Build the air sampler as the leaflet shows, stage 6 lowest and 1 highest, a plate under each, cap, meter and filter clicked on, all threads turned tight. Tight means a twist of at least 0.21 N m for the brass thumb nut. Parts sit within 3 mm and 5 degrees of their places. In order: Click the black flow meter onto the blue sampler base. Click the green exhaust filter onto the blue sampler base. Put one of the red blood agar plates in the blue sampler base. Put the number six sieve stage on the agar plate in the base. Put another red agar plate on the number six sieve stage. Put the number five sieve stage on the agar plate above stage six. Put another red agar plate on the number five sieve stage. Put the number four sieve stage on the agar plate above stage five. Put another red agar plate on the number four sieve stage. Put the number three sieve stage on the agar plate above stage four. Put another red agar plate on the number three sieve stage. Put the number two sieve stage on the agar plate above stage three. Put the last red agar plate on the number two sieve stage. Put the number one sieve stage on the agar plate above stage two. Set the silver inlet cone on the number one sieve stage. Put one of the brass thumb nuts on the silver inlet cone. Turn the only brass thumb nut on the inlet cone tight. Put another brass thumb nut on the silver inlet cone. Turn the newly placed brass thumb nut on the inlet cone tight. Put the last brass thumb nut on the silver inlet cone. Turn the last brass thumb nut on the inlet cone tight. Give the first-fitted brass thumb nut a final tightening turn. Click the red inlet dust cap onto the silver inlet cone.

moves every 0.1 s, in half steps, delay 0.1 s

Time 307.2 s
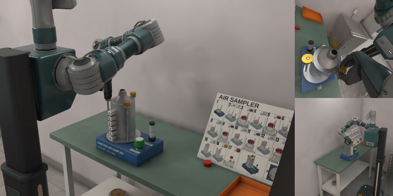C521 R456628602500600500502500400019t516531623i523564624m506566624r490543556l478542551e501555571

R498500498500606502500t501529488m500485494
R496500498502604500500
R496500498502604500500
R498500498502604500500
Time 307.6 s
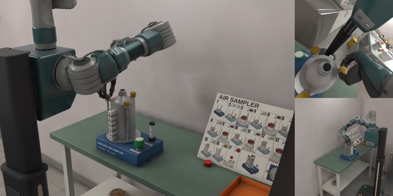C521 R456629601500600500432500426019t515531623i524563624m507566624r490543556l478542551e512555561

R498500500500604502500t502528488m499485494
R496500500500604502500t503527489i498489497
R496500500502604500500
R496502500502604500500e505434435
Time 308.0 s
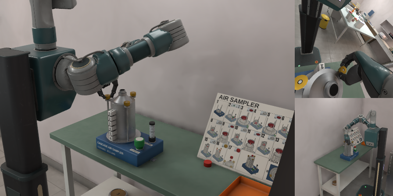C521 R456629601500600499400500493019t515531623i524564624m507566625r490543556l478542551e522552546

R496500500502598500500t502520493i498492497m499489496
R498500502500564500500t500507498i499497499m500496499
R498500502500526500500t500499500i500501500m500501500
Rt500499500i500501500
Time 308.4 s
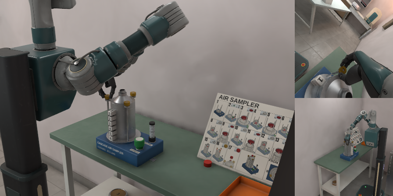C521 R456629601500600499412500547020t515530623i524564624m506566625r490543556l478542551e519537537

R500500502502492500500t500499500i500502500m500502500
R498500502500454500500t500498500i500502500m500502500
R498502502500416498500t499493500i500505500m500506500r500499501l500499501
R500502502500396500500t499491500i500507500r501497503l500500503
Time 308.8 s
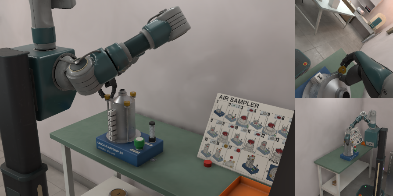C521 R456629601500600500404500529026t515528624i524567625m507569625r490543556l478542551e521541537

R496500500500394500500t500493500m500503500r500498506l500499504
R494498500500394500500i499502500r500499504l501498506
R494498500500394498500t500499501i499500501r500500503
R496500500500392498500r500500502l500499502
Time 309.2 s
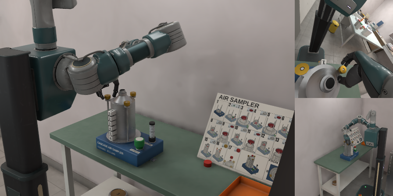C521 R456629602500600500411500454038t515520624i524573625m507573625r490540561l478540556e520554550

R496500500500392498500r500500502l500500502e443508572
R496500500500394498500r500500502
R496500500500394498500r500500502
R496500498500394498500r500500502
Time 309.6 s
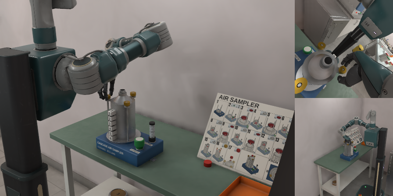C521 R456629602499600500468500405038t515520625i523573626m507573625r490540564l478540559e509557565

R496500498500394498500r500500502l501499501e449490540
R496500500500394498500
R494500500500394498500
R494498498502394498500e467466510
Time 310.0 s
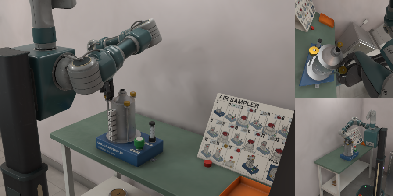C521 R456629602499600500544500410038t515520625i523573626m507573625r490540566l479539560e499555573

R496498498502394498500e468448500
R496498496500394498500
R496500496500394498500
R498500498500394500500e517476479
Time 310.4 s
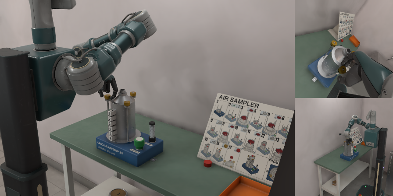C521 R455629602500600500591500458038t515520625i523573626m507573625r490540566l479539560e494547574

R498500498500394500500
R498500498500394498500e545492463
R498500496500394498500
R500498498500396500500
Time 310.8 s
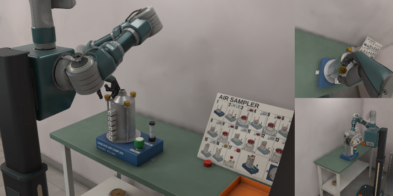C521 R455629601500600500591500542038t515520625i523573626m507573625r490540566l479539560e500544568

R500498498502394500500
R498498496502394500500
R498500496500394498500e571506403
R500500498500394498500
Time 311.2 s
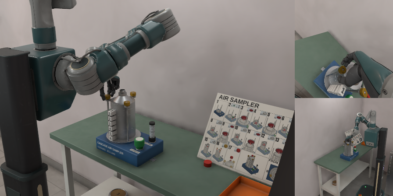C521 R455629601500600500536500593038t515520625i523573626m507573625r490540566l479539560e514544553

R500498500500402500500t500503500i500496500m500498501e546500411
R500498502502438502500t500509500i500494500m500492501
R498498504t500505500i500494500m500490500
Rt500505500i500494500m500494500
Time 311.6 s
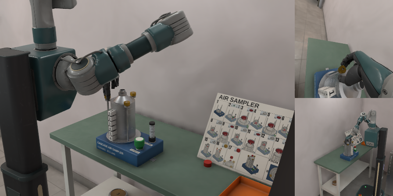C521 R456629601500600501480499598029t515525625i523569626m507569626r490540566l479539560e523544536

R496500500498500500500i500497500
R498500498t501510498i500495499m499495498r500500499l500500499
Rt502519494i499491497m499490496r500500497l500500497
Rt502521493i499489496m499489495l501500497
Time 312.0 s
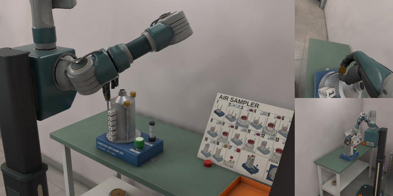C521 R456629601500600500480500598022t515529624i524566626m506566626r490540565l479539559e523544536

Rt502520493i498488496m500487495r500500497
R498498500500508500500t502519494r500500497l501501497
R496500498500544500500
R494500498500582500500m499488496r500500497e469502566
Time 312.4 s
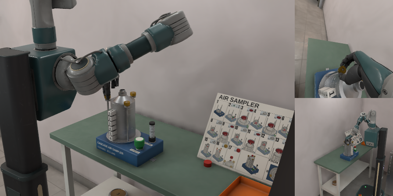C521 R456629601500600500485500599020t515530624i524565625m507565625r490540561l479539556e523544536

R492500499500602500500r500501497l500500498
R492500499500608500500t502521493m499488495l500500498
R494500498500610500500t502520493r500501498l500500498e425498598
R494500498500608500500t502519494r500501498l500501498
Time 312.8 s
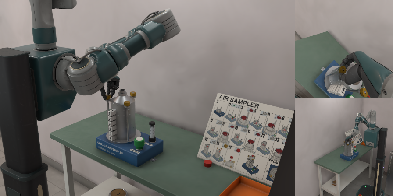C521 R455629601499600500546500589020t515530624i524564625m506565626r490541559l479540553e514544553

R494500500500608498500t502518494i499490497m500489496
R494500500498608498500
R494500500498608500500r499501499l500501499e453520547
R496500500500608500500
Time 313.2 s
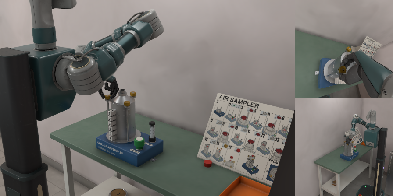C521 R455629601500600500598500522019t515530624i524564625m506565626r490541557l479541552e501546568

R496500500500608500500t501517495m500490496r499501499e466506526
R496500500500610500500t501516495r500501499e475496516
R496500500500608502500i498491497
R498500500500608502500r500501500
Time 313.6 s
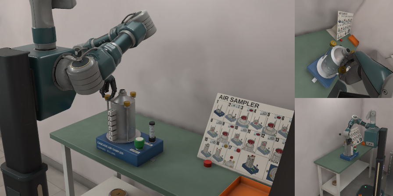C521 R455629602501600500589499455020t515530624i524564625m506565626r490542556l478542551e494548574

R498500500500608502500e520518495
R498500498500606500500
R498500498500606500500t502517495e543524479
R500500498500606502500
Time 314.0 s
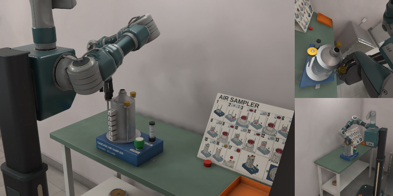C521 R456629602501600500523500403020t515529624i524564625m506564625r490543556l478542551e497551573

R500500498500606502500t501519494i498490497m500490496
R500500498500606500500
R498500498500608500500
R498500498500608500500e555488432
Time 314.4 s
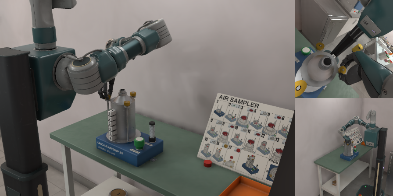C521 R456629601500600500448500415020t515529624i524564625m507564625r490543556l478542551e508554565

R500500496500606502500
R498500496502606500500
R498500496502606500500
R498498496500606500500
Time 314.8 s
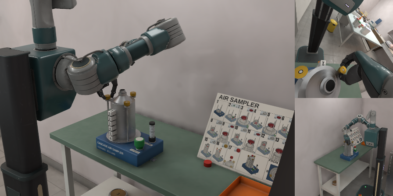C521 R456629601500600500403500476020t514530624i524564625m507565625r490543556l478542551e519551550

R498500496500606500500
R496500496502600500500t503514496i499493498m499491497
R496498496502564500500t501505499i500498499m500497499
R496498496500524500500t500499500i500501500m500501500
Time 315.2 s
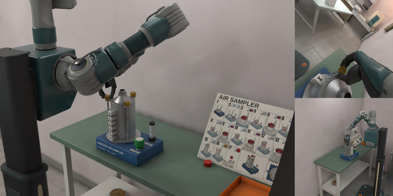C521 R456629601499600500409500541020t514530624i524564625m506565625r490543556l478542551e520538537

R498500498t500499500
R498500498500490498500t501499500i500502500m500502500
R498500498502454498500t501498500i500502500m500502500e523548510
R498500500502418498500t501494500i500506500m500506500r500499501l500499501
